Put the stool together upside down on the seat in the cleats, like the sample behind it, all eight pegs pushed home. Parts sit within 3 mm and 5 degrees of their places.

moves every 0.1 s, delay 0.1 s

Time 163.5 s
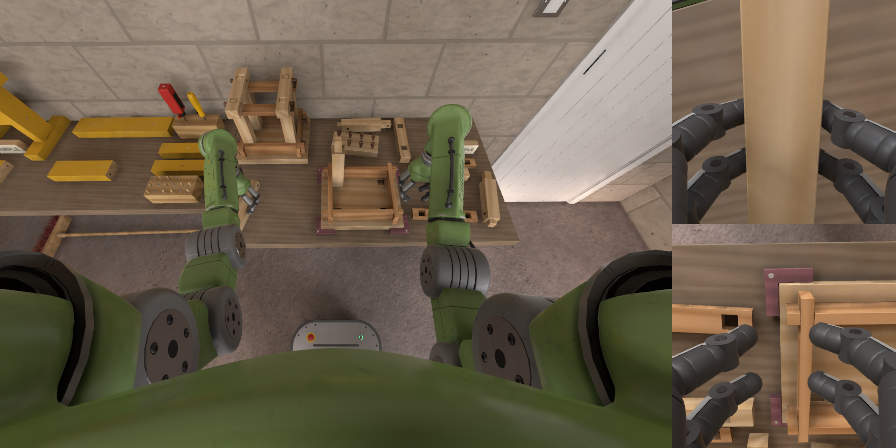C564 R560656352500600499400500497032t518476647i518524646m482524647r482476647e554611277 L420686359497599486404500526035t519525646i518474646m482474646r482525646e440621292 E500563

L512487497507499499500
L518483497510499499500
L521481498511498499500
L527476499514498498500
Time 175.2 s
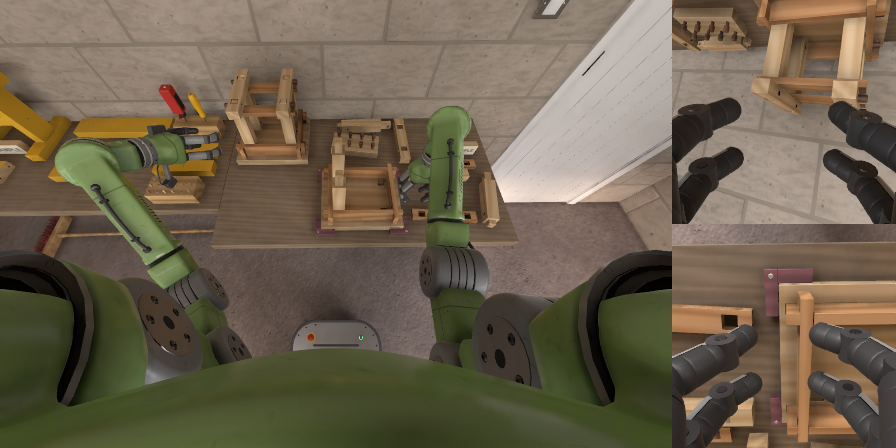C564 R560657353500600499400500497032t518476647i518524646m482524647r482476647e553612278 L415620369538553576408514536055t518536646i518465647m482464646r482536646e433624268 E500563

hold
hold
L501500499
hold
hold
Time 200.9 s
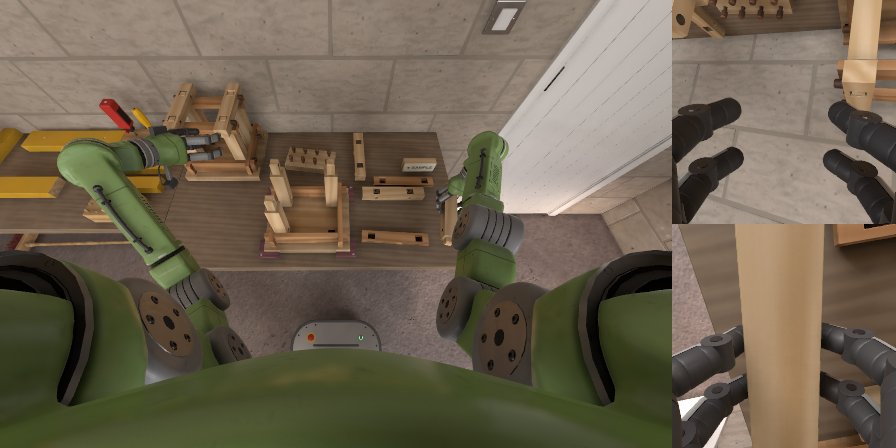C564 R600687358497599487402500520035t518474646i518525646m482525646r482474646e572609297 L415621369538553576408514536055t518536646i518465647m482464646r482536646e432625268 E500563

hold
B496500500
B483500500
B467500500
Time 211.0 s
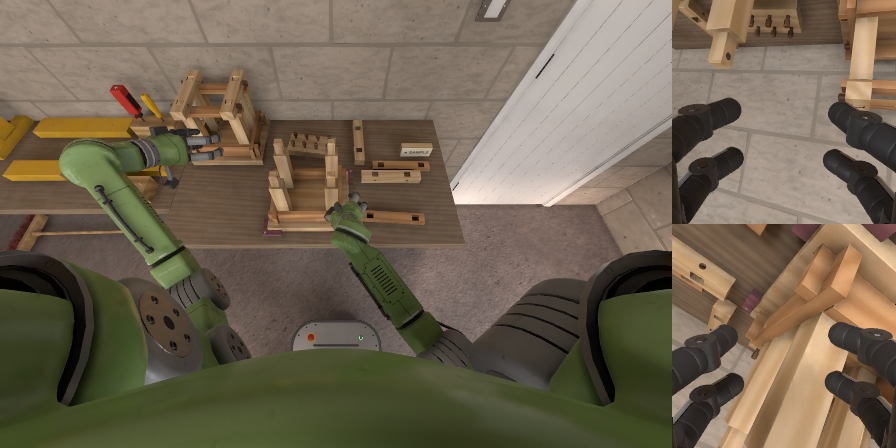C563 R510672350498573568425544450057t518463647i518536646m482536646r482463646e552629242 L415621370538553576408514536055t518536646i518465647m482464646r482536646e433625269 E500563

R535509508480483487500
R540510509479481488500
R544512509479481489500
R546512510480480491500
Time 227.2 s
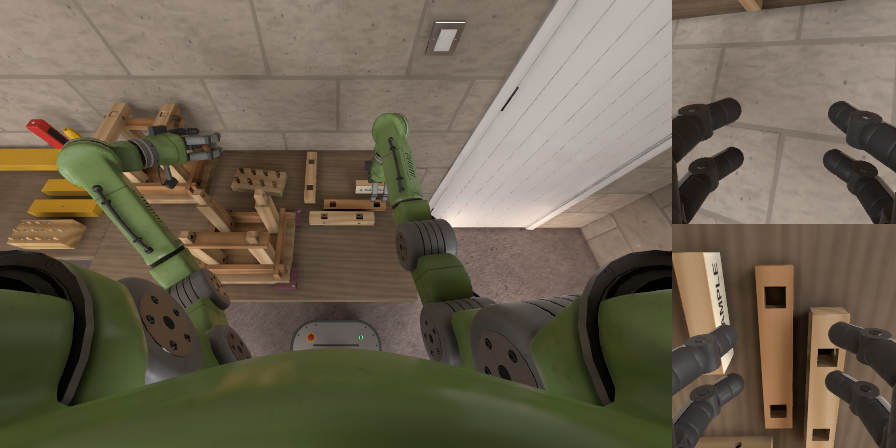C563 R536675370501600499501499400057t518463646i518537647m482537647r482463646e545615294 L416621369538553576408514536055t518536646i518465647m482464646r482536646e433625269 E500563

hold
hold
hold
R505507499
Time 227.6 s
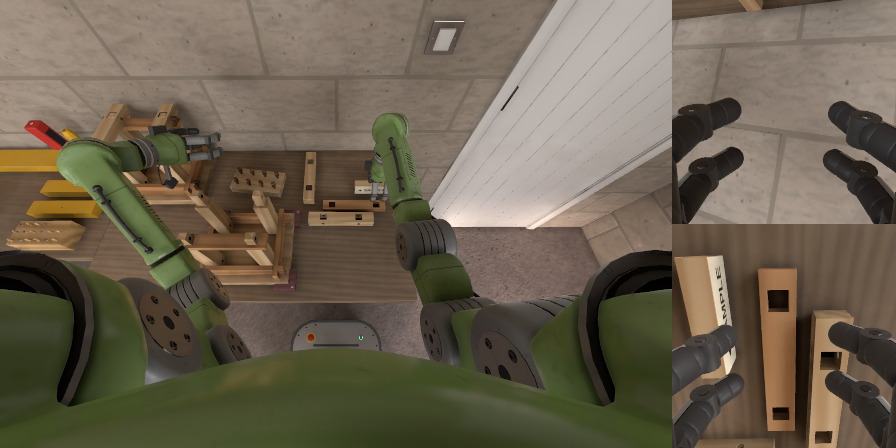C564 R535675370501600499501499400057t518463646i518537647m482537647r482463646e544615293 L415621369538553576408514536055t518536646i518465647m482464646r482536646e432625268 E500563

R511517501
R514525502500501501500
R514527503
R511528501501501500500
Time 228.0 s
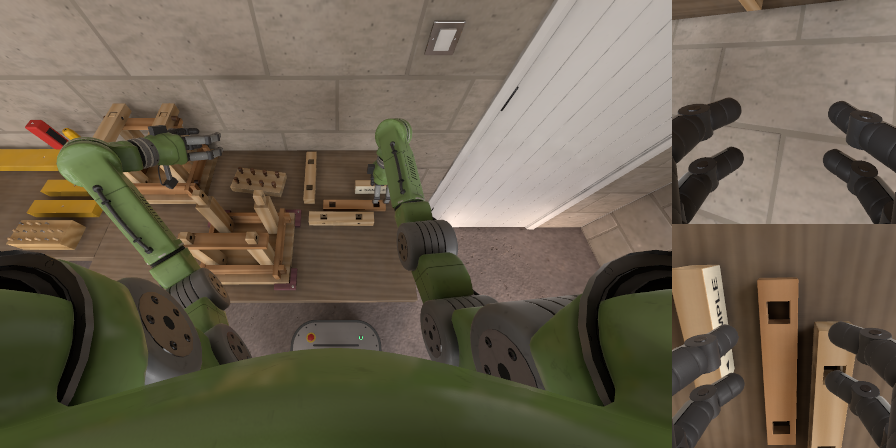C564 R539683371500600499500499400057t518463646i518537647m482537647r482463646e546617294 L415621369538553576408514536055t518536646i518465647m482464646r482536646e433625268 E500563

R507524500
R503514498
hold
R500500499
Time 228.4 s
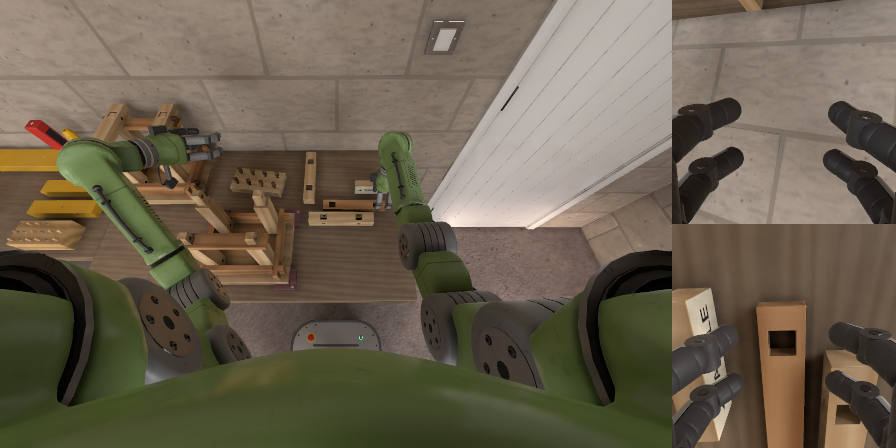C564 R542691371500600500500500400057t518463646i518537647m482537647r482463646e547619294 L415621369538553576408514536055t518536646i518465647m482464646r482536646e432625268 E500563

R500500499
R500501499
R501509499
R501518499
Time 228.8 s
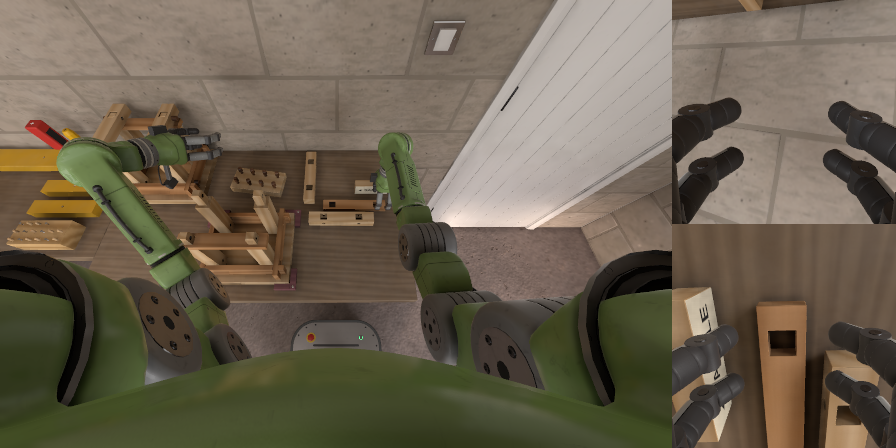C564 R541692371500600500500500400057t518463646i518537647m482537647r482463646e547620295 L415621369538553576408514536055t518536646i518465647m482464646r482536646e432625268 E500563

R501522499
R501522499t500503500i500497500m500497500r500503500
R501518499i500495500m500495500r500505500
R500513499t500512498i500482497m500483497r500517497
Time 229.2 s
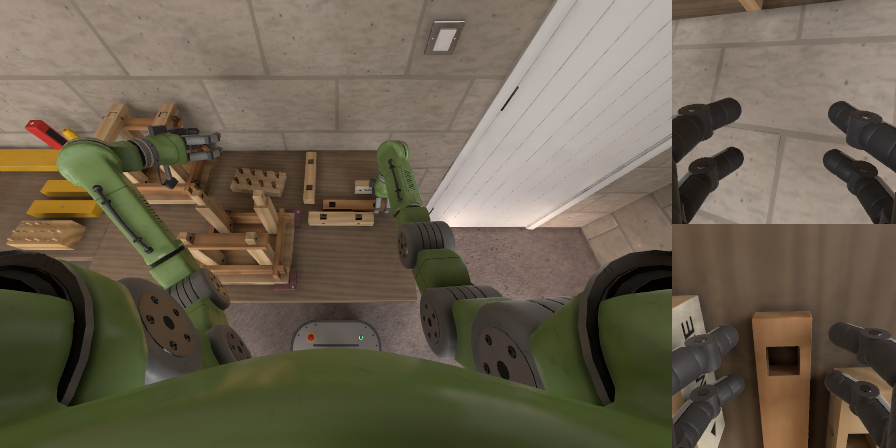C564 R542701371500600499500499400055t518465646i518535647m482535647r482465646e547621296 L415621369538553576408514536055t518536646i518465647m482464646r482536646e432625268 E500563

R500506499t500521495i500470491m500470491r500529492
Rt500499500i500502500m500502500r500498500
Rt500494501i500508501m500508501r500494501
Rt500502500i500496500m500496500r500504500
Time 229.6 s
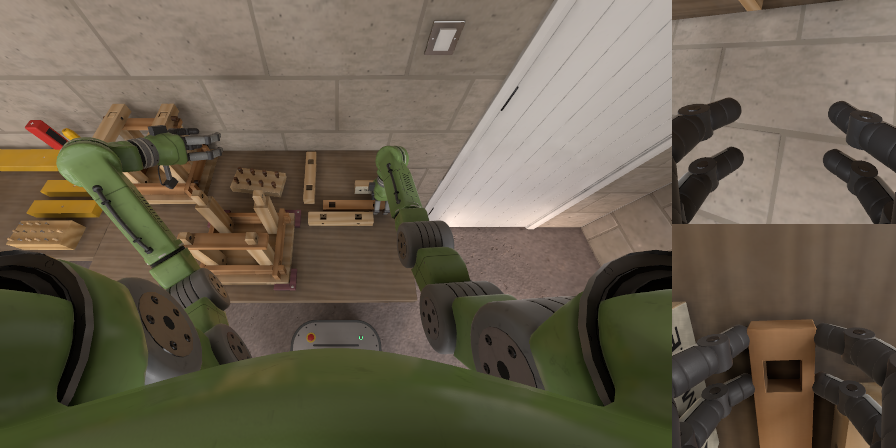C564 R542704371500600500500500400041t518471646i518527646m482528646r482471645e547622296 L415621369538553576408514536055t518536646i518465647m482464646r482536646e432625268 E500563

Rt500517496i500476493m500476493r500523494
Rt500528490i500461484m500461484r500538485
Rt500529489i500460481m500460481r500540481
R500497499t500528489
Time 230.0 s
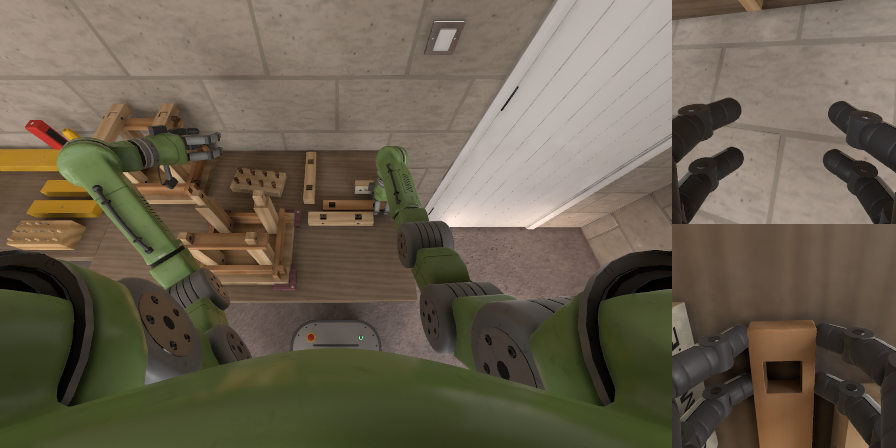C564 R542704371500600500500500400036t518473645i518525646m482525645r482473646e547622296 L415621369538553576408514536055t518536646i518465647m482464646r482536646e432625268 E500563

R500487499
R500476499
R500468499
R501466499
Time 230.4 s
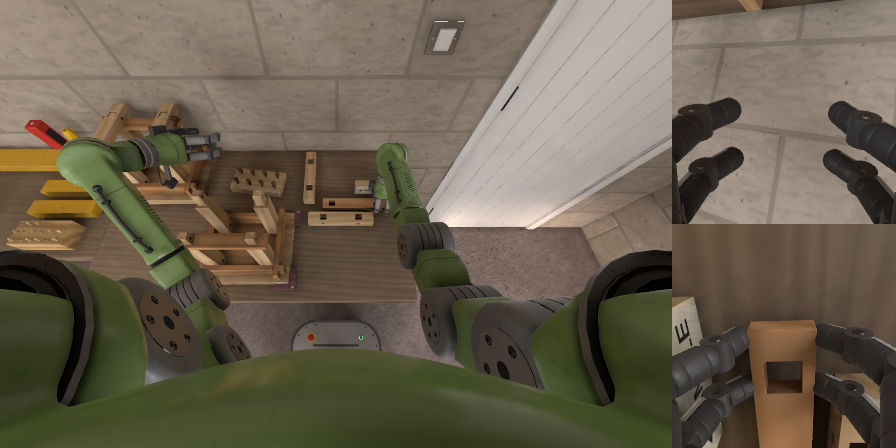C564 R542697371500600500500500400035t518474645i518525646m482525645r482474645e547621294 L415621369538553576408514536055t518536646i518465647m482464646r482536646e432625268 E500563

R501477499
R501491499
hold
hold
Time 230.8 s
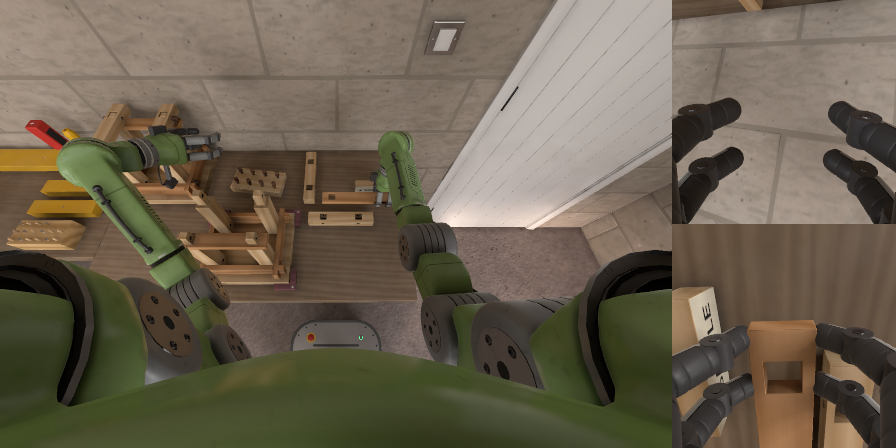C564 R542690371500600500500500400035t518474645i518525646m482525645r482474645e547619294 L415621369538553576408514536055t518536646i518465647m482464646r482536646e433625268 E500563

R501500499500500501500
hold
R494493498
R481483498
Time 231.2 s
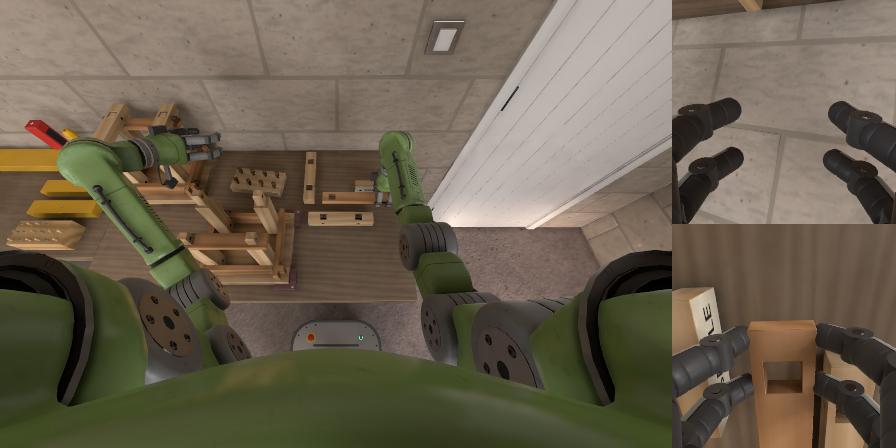C564 R542690371500600500500500400035t518474645i518525646m482525645r482474645e547619294 L415621369538553576408514536055t518536646i518465647m482464646r482536646e432625268 E500563

R468473497
R458465497
R452460497
R449458496
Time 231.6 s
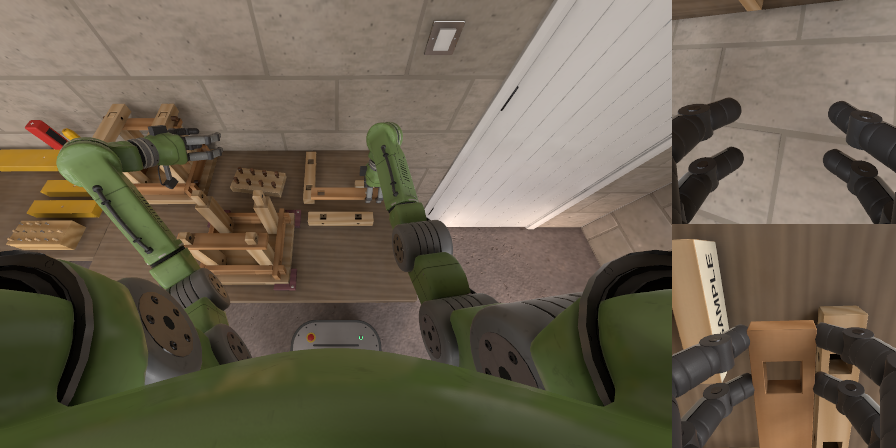C564 R527678370500600501500501400035t518474645i518525646m482525645r482474645e540614294 L415621369538553576408514536055t518536646i518465647m482464646r482536646e432625268 E500563

R450458496
R451458497
R451459497
R450458496
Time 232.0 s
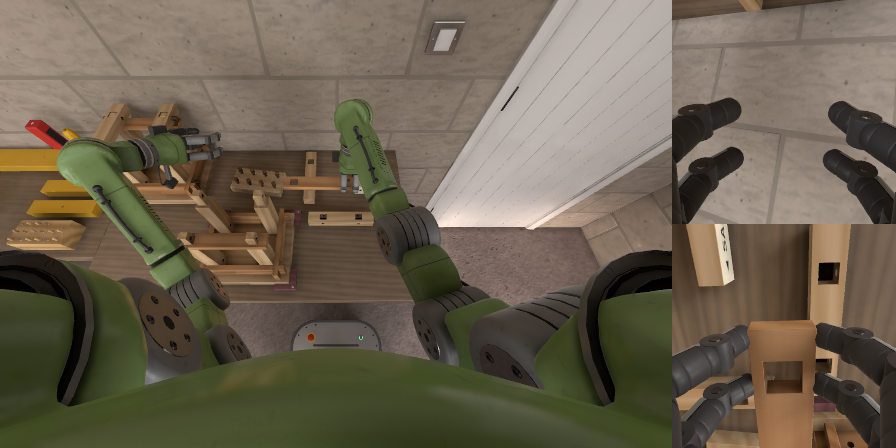C564 R506661369500600500500500400035t518474645i518525646m482525645r482474645e530604297 L415621369538553576408514536055t518536646i518465647m482464646r482536646e433625268 E500563

R451459495
R450459495
R450460494
R449462490
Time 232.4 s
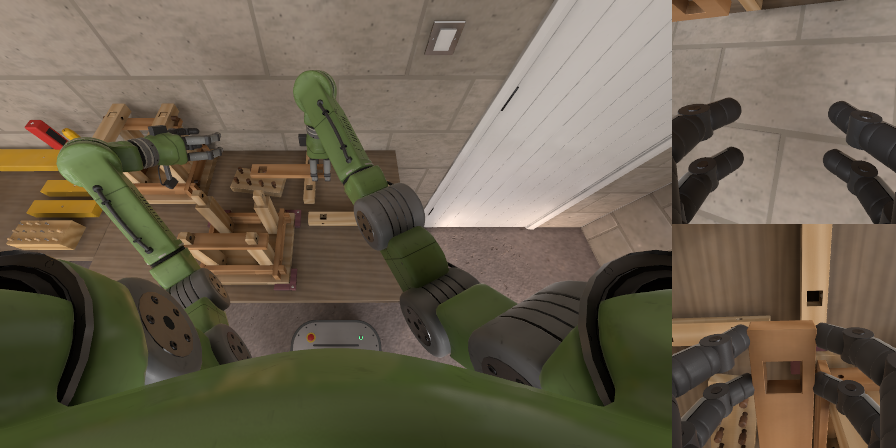C564 R484644368500600500500500400035t518474645i518525646m482525645r482474645e519590300 L416621369538553576408514536055t518536646i518465647m482464646r482536646e433625268 E500563

R449468483e471475500
R448476475e472487495 Le499499501
R451486465e475496488
R456498457
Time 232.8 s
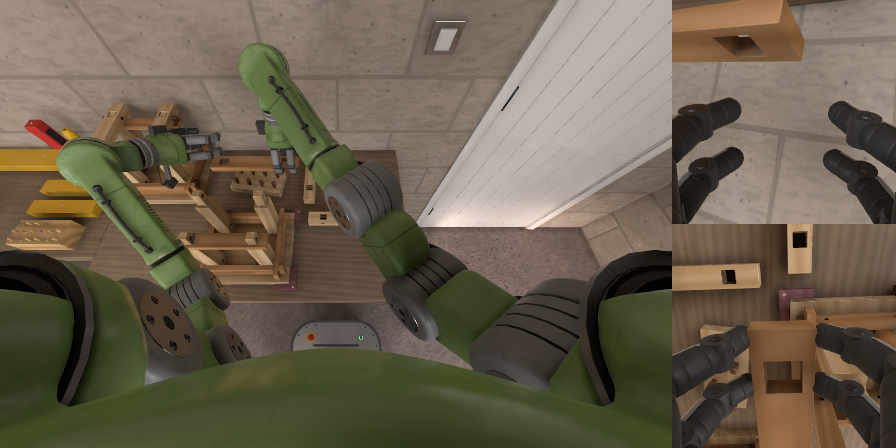C564 R462632360500600500500500400035t518474645i518525646m482525645r482474645e507583298 L416621369538553576408514536055t518536646i518465647m482464646r482536646e433625268 E500563

R465509458
R476516467
R487514480500500501500
R496508492
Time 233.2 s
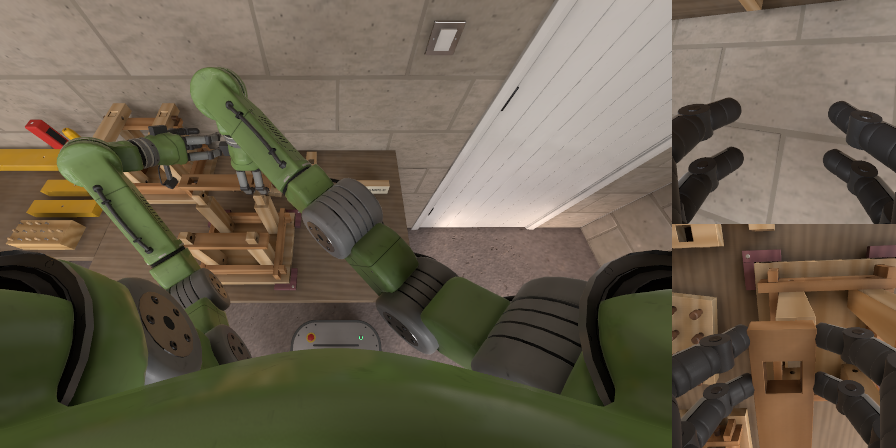C563 R449637345500600500500500400035t518474645i518525646m482525645r482474645e503587291 L416621369538553576408514536055t518536646i518465647m482464646r482536646e433625269 E500563

hold
hold
hold
hold
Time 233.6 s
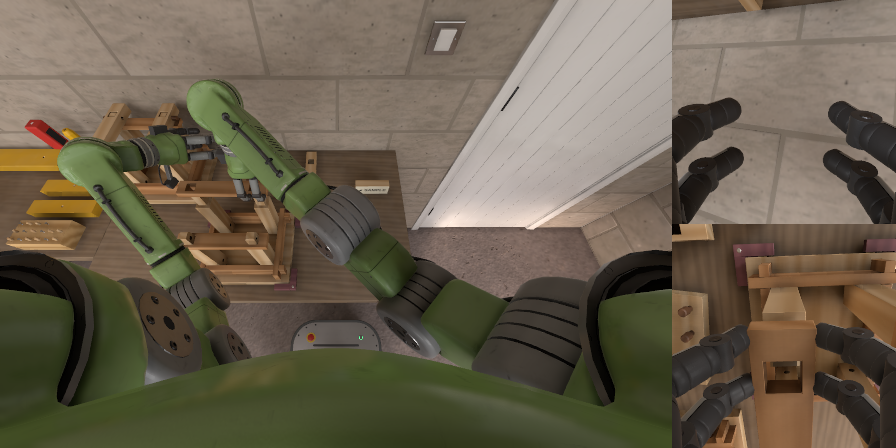C564 R448638344500600500500500400035t518474645i518525646m482525645r482474645e503587290 L416621369538553576408514536055t518536646i518465647m482464646r482536646e433625268 E500563

hold
R502498498
hold
hold
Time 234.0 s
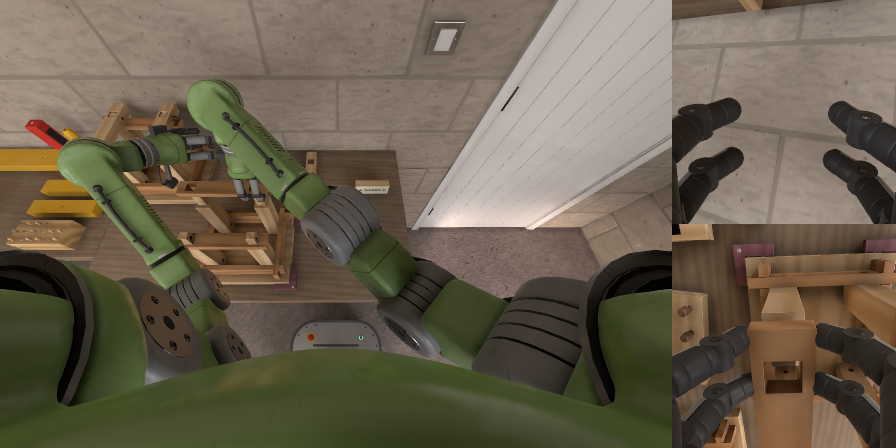C564 R448637344500600500500500400035t518474645i518525646m482525645r482474645e503587290 L416621369538553576408514536055t518536646i518465647m482464646r482536646e433625268 E500563

hold
R501499499
R501501499
R502502499
R503503498500499501500
R502504498
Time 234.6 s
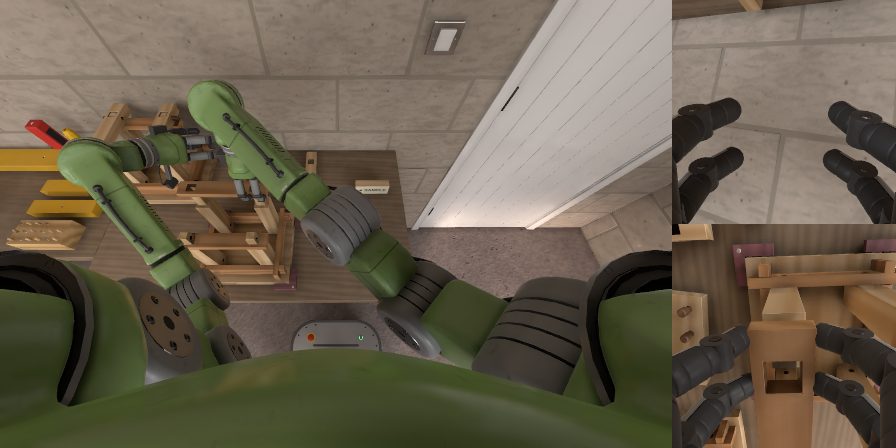C564 R448638344500600500500500400035t518474645i518525646m482525645r482474645e503588290 L416621369538553576408514536055t518536646i518465647m482464646r482536646e433625268 E500563

R502504499
R502505499
R501505499
R501505499
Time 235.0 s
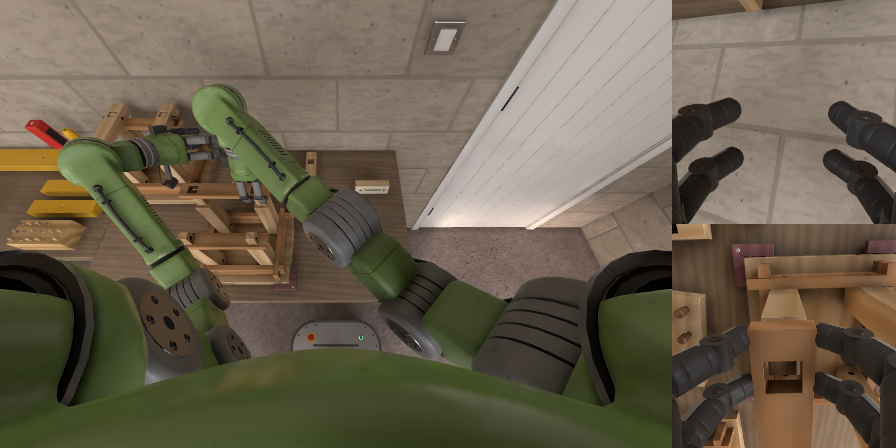C564 R448641344499600500501500400035t518474645i518525646m482525645r482474645e504590290 L416621369538553576408514536055t518536646i518465647m482464646r482536646e433625268 E500563

R501504499
R502505498
R501505498
R501505499
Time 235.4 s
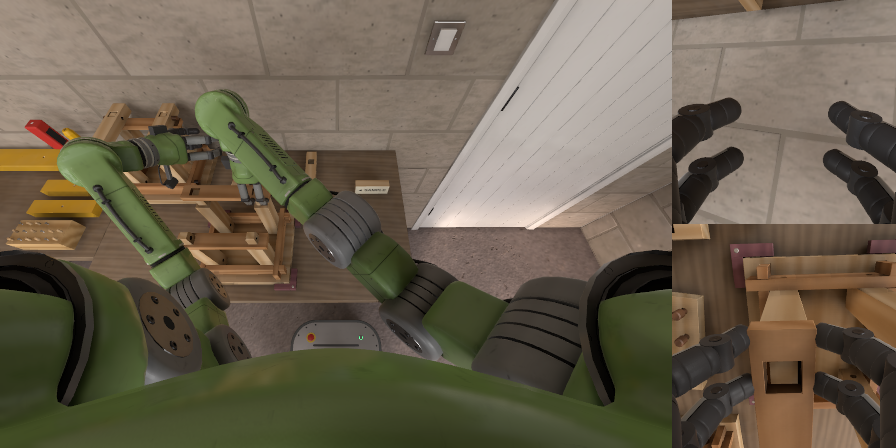C564 R448643344499600500500500400035t518474646i518525646m482525645r482474645e504591290 L416621369538553576408514536055t518536646i518465647m482464646r482536646e433625268 E500563

R501505499
R501505499
R501505498
R501504499
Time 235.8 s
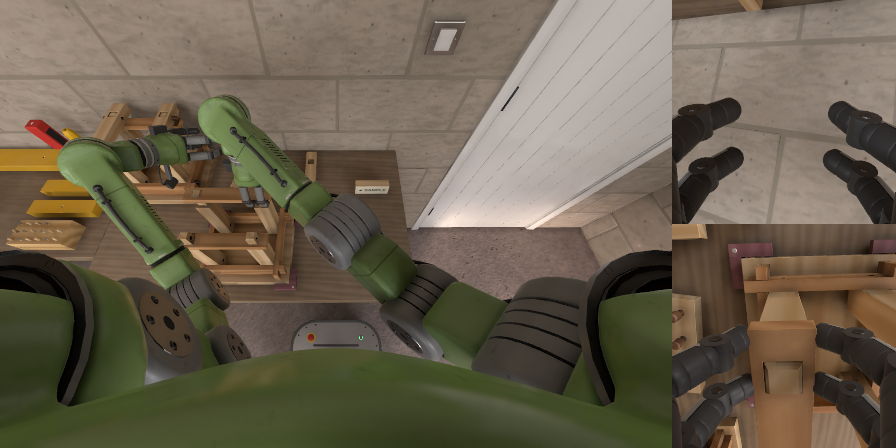C564 R448646344499600500500500400035t518474645i518525646m482525645r482474645e504593290 L416621369538553576408514536055t518536646i518465647m482464646r482536646e433625268 E500563

R502504499
R502505499
R501506498
R501505498
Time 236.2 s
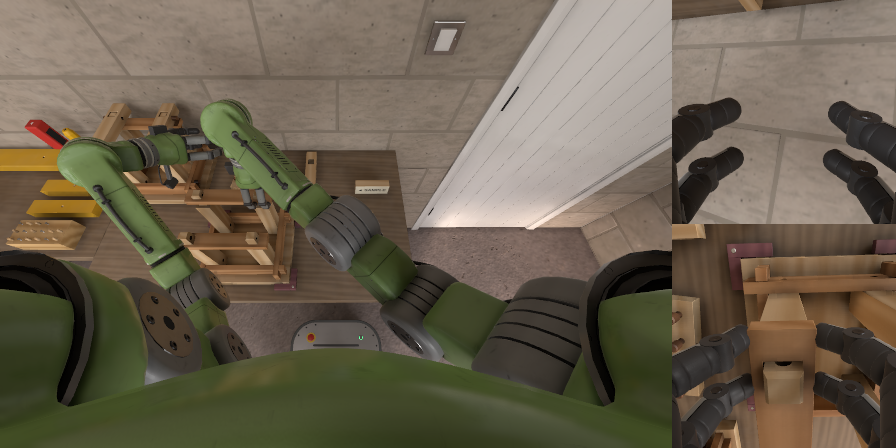C564 R448648344499600500501500400035t518474645i518525646m482525645r482474645e504594290 L416621369538553576408514536055t518536646i518465647m482464646r482536646e433625268 E500563

R501505499
R501505499
R501505499
R502504498
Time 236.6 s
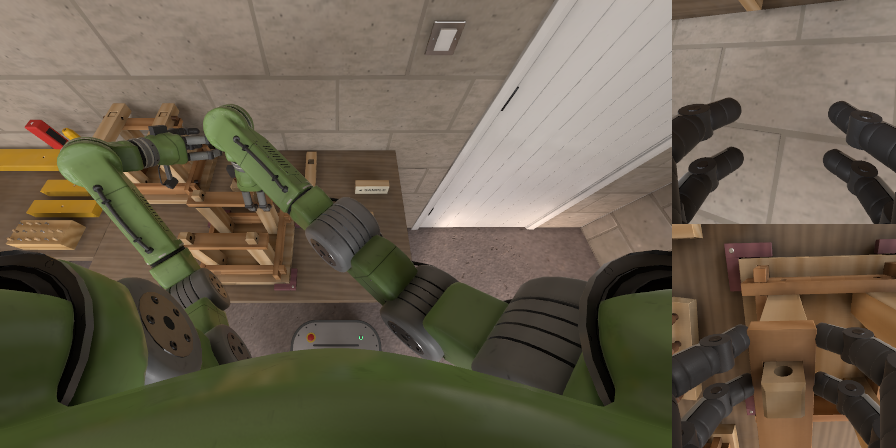C564 R448651344499600500500500400035t518474645i518525646m482525645r482474645e504595290 L416621369538553576408514536055t518536646i518465647m482464646r482536646e433625268 E500563

R502502498
R501500499
hold
hold
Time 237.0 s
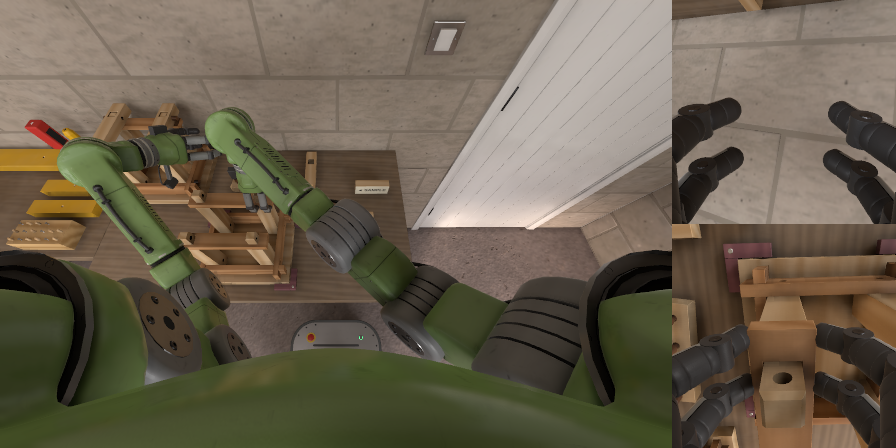C564 R448652344499600500500500400035t518474645i518525646m482525645r482474645e504596290 L416621369538553576408514536055t518536646i518465647m482464646r482536646e433625268 E500563

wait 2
Rt500514496i500479493m500479493r500522493
Rt500500501i500499500m500499500r500501500
Rt500499500i500501500m500501500r500499500
Rt500499500i500501500m500501500r500499500
Rt500499499i500501500m500501500r500499500
Rt500498500i500502500m500502500r500498500
Ri500502500
hold
R502491498t500495500i500507500m500506500r500495500
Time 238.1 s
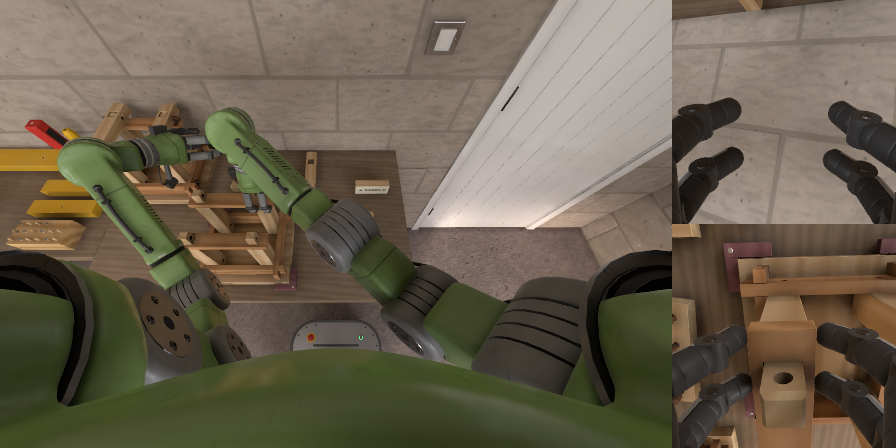C564 R448652344499600500501500400043t519470646i518529646m482529646r482470646e504596290 L416621369538553576408514536055t518536646i518465647m482464646r482536646e433625268 E500563

R502476498t500494500i500507500m500507500r500494500
R507464500m500507500
R517460502i500503501
R532475505m500502501
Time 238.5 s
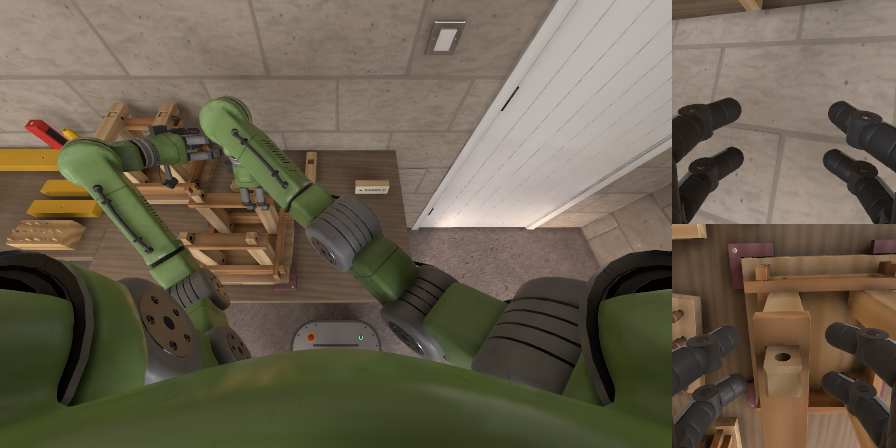C564 R450642344499600500501500400055t519464646i518535646m482535646r482464646e506590290 L416621369538553576408514536055t518536646i518465647m482464646r482536646e433625268 E500563

R547500508t500499501
R555524510499501499500i500501500
R553538510r500499501
R549544509
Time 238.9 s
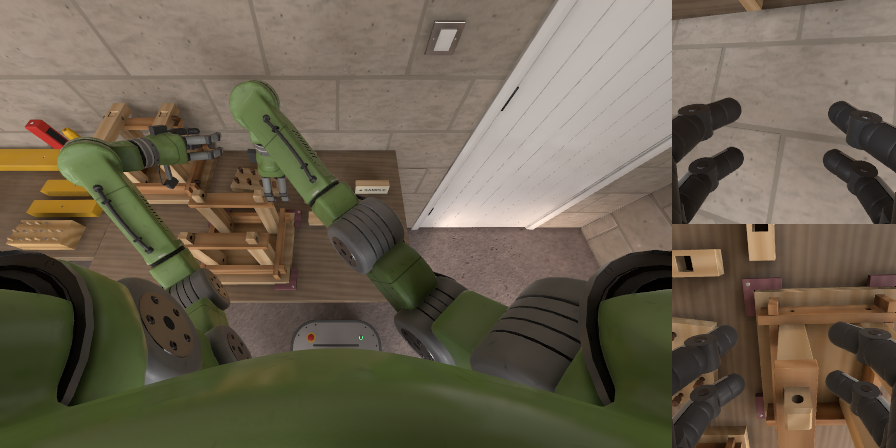C564 R469644348499600500500500400058t519463647i518537647m482537647r482464646e518598288 L416621369538553576408514536055t518536646i518465647m482464646r482536646e433625268 E500563

R546547508
R545547507
R545547507
R544548508
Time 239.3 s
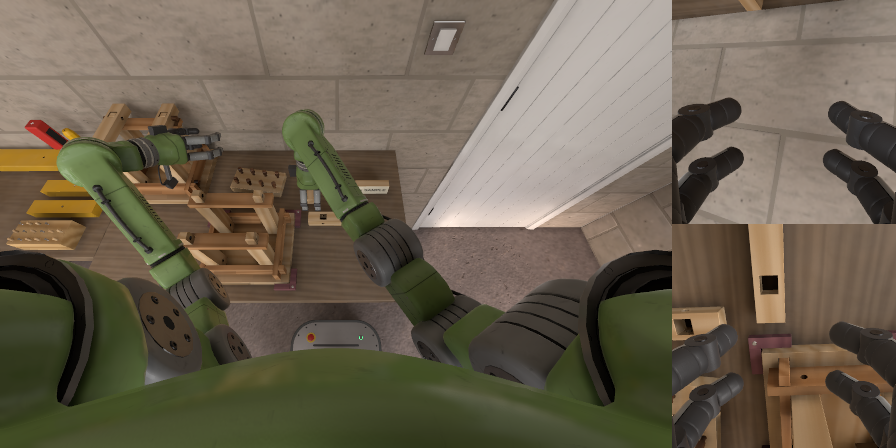C564 R488664352499600499500499400058t519463647i518537647m482537647r482463647e528611285 L416621369538553576408514536055t518536646i518465647m482464646r482536646e433625268 E500563

R543549508
R536547506
R523540503
R512528501
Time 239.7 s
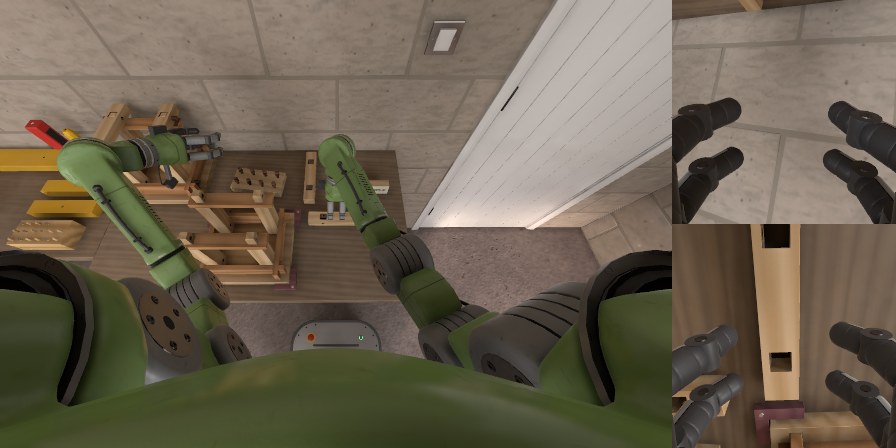C564 R503684355499600499500499400058t519463647i518537647m482537647r482463647e534620284 L415621369538553576408514536055t518536646i518465647m482464646r482536646e433625268 E500563

R504512500
R501502499
hold
hold
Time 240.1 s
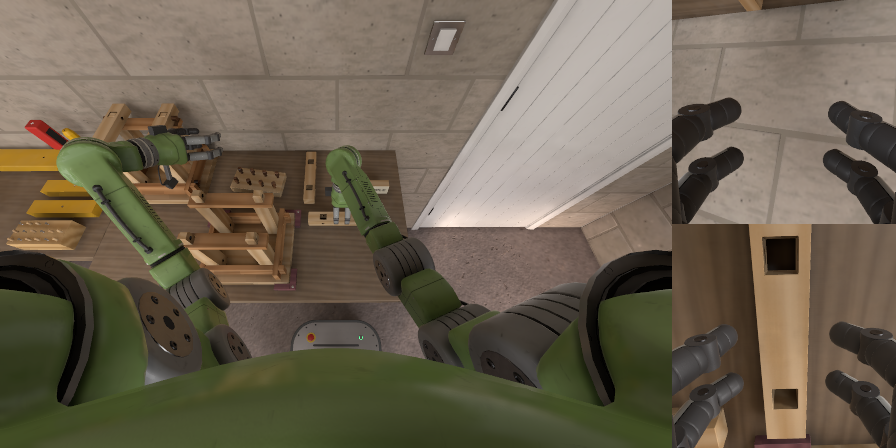C564 R505689356499600500500500400058t519463647i518537647m482537647r482463647e534621284 L415621369538553576408514536055t518536646i518465647m482464646r482536646e433625268 E500563

hold
hold
R501500500
hold
hold
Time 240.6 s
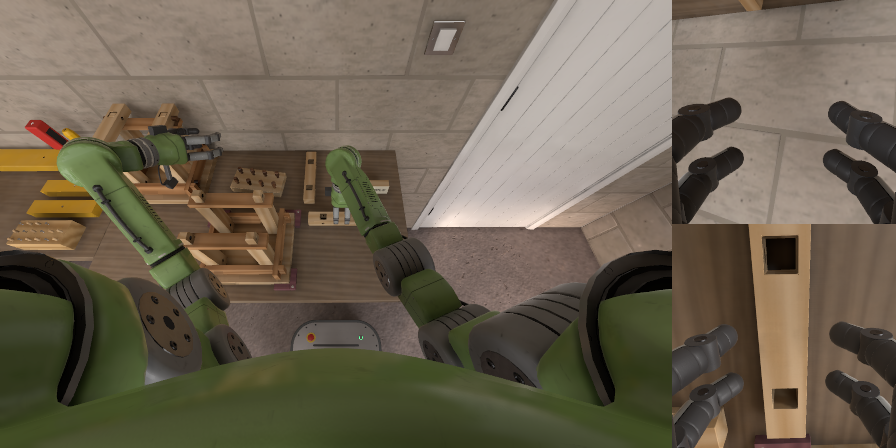C564 R505689356499600500500500400058t519463647i518537647m482537647r482463647e534621284 L415621369538553576408514536055t518536646i518465647m482464646r482536646e433625268 E500563

R500499499
hold
R501501499
R501509499
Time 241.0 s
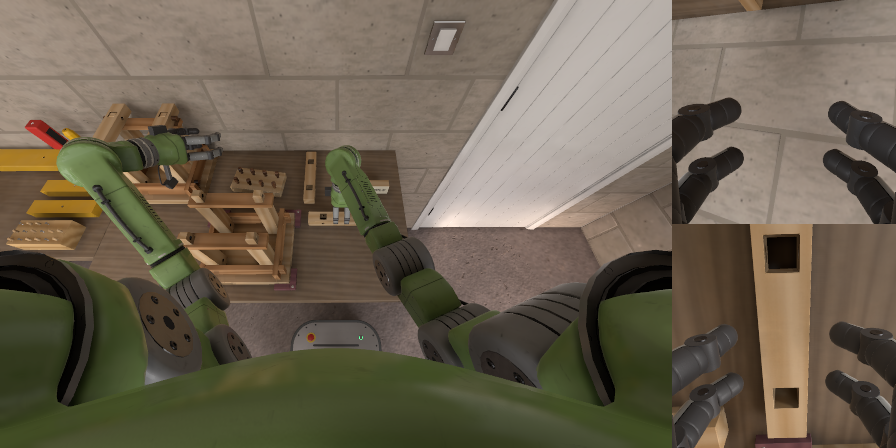C564 R505689356499600500500500400058t519463647i518537647m482537647r482463647e534621284 L415621369538553576408514536055t518536646i518465647m482464646r482536646e433625268 E500563

R501517498
R501522498
R500521499t500503500i500497500m500497500r500503500
R501518499t500504499i500495499m500495499r500505499
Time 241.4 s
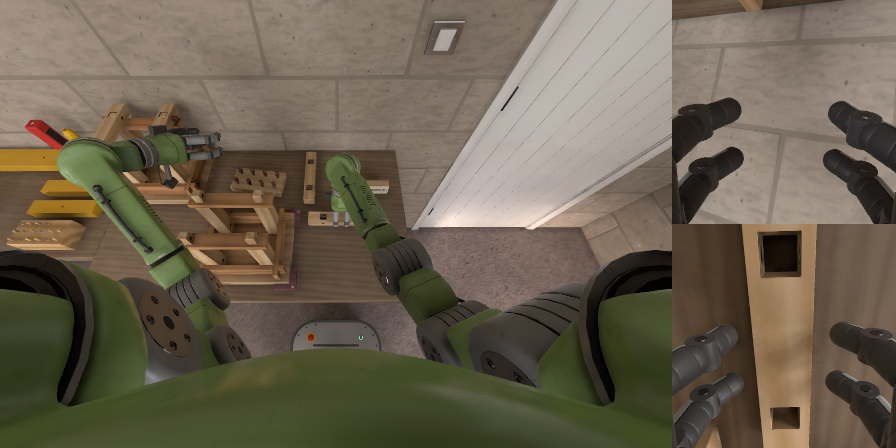C564 R505698356500600499500499400057t519463647i518537647m482536647r482463647e534623285 L415621369538553576408514536055t518536646i518465647m482464646r482536646e433625268 E500563

R501513499t500513497i500482496m500482496r500518496
R501507499t500501500i500499500m500498500r500502500
Rt500509499i500488498m500488498r500512498
Rt500496502i500506502m500506502r500495502
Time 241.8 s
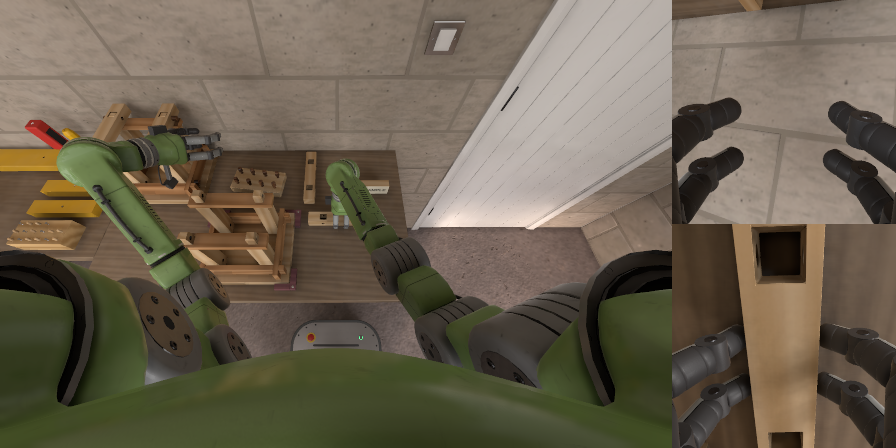C564 R505702356500600500500500400042t519471646i518528646m482528646r482472646e534624286 L415621369538553576408514536055t518536646i518465647m482464646r482536646e433625268 E500563

Rt500501501i500500501m500502501r500498501
Rt500505499i500493499m500492499r500508499
Rt500518495i500475492m500474492r500526492
Rt500528489i500462483m500461482r500539482
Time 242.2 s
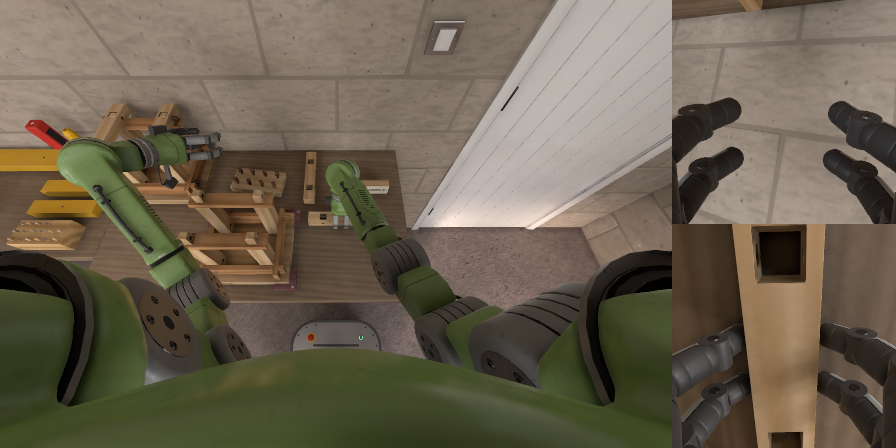C564 R505702356499600500500500400037t519473646i518526646m482526646r482473646e534624285 L415621369538553576408514536055t518536646i518465647m482464646r482536646e433625268 E500563

R501497499t500529488i500460481m500460480r500541480
R501487499i500461481
R501476499m500461481r500539481
R501468499
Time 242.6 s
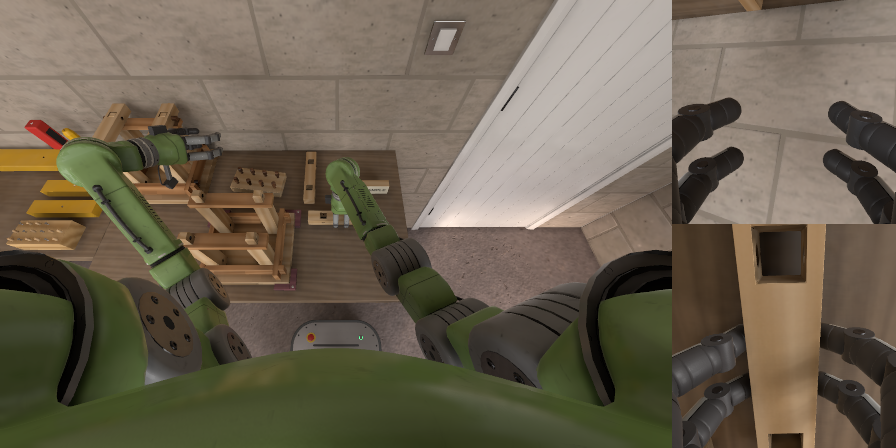C564 R505697356499600500500500400035t519474646i518525646m482525646r482474646e534623284 L415621369538553576408514536055t518536646i518465647m482464646r482536646e433625268 E500563

R501466499
R501476499
hold
hold
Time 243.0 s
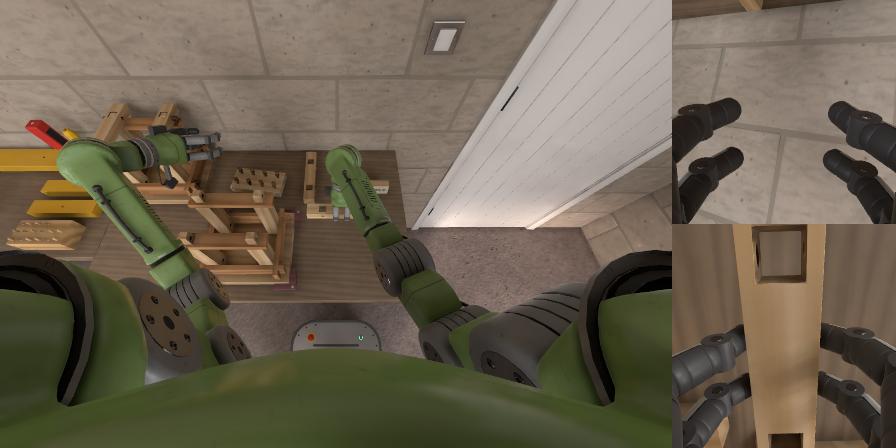C563 R505688356499600500500500400035t519474646i518525646m482525646r482474646e534621284 L415621369538553576408514536055t518536646i518465647m482464646r482536646e433625268 E500563

hold
R498493499500503500500
R495485498500507500500
R492478497500510500500e496494501
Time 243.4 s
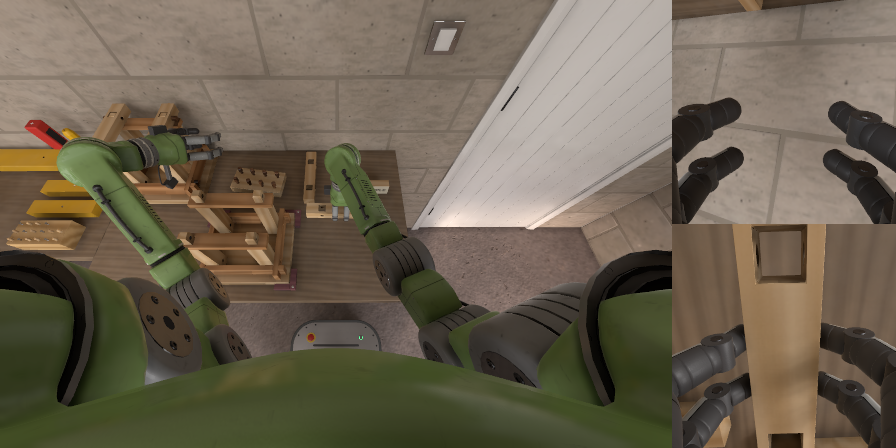C564 R504685355499600500495500400035t519474646i518525646m482525646r482474646e534619284 L415621369538553576408514536055t518536646i518465647m482464646r482536646e433625268 E500563

R490474497500512500500e495493502
R487468497500515500500
R484461496500519500500
R480453495500524500500
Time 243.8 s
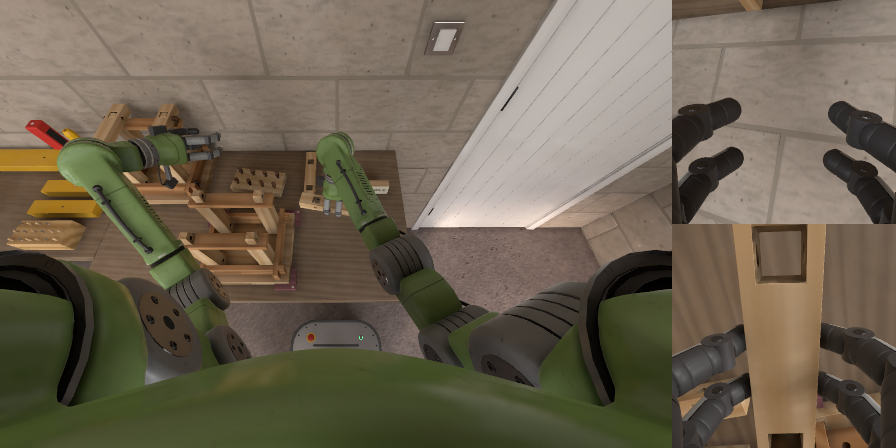C564 R498673355500600500473500404035t519474646i518525646m482525646r482474646e531615284 L415621369538553576408514536055t518536646i518465647m482464646r482536646e433625268 E500563

R477446495500527500500
R476442494500528500500
R474441493499529500500
R472445491499530500500
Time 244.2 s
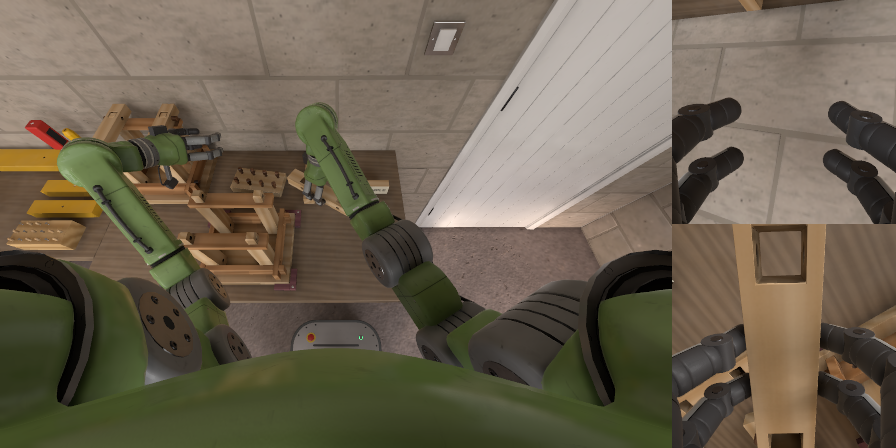C564 R488650352500600501437501422035t519474646i518525646m482525646r482474646e526601286 L415621369538553576408514536055t518536646i518465647m482464646r482536646e433625268 E500563

R470450488499530500500
R466464480500529500500e482473499
R460477473500529500500e480486495
R453490467500528500500e477494493
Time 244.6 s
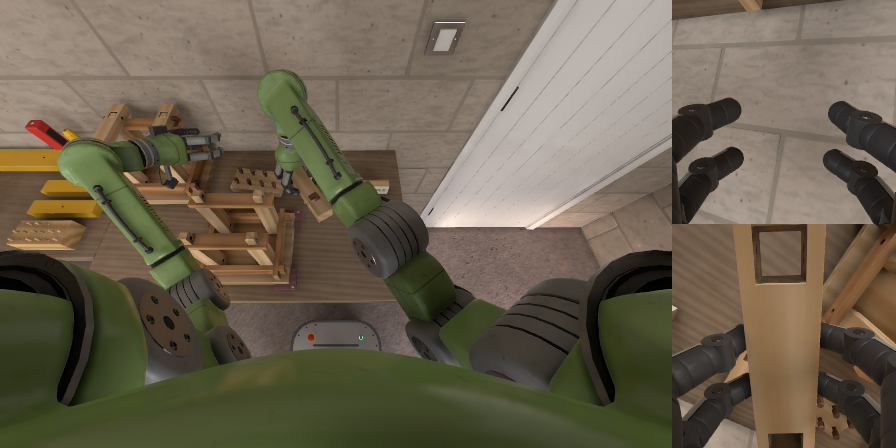C564 R473634345501600501411501455035t519474646i518525646m482525646r482474646e519590285 L416621369538553576408514536055t518536646i518465647m482464646r482536646e433625268 E500563

R450495465500526500500e474496492
R451498467500524500500e474496493
R455498472500522501500e474495495
R465503479500517501500e480500497 Le499499501
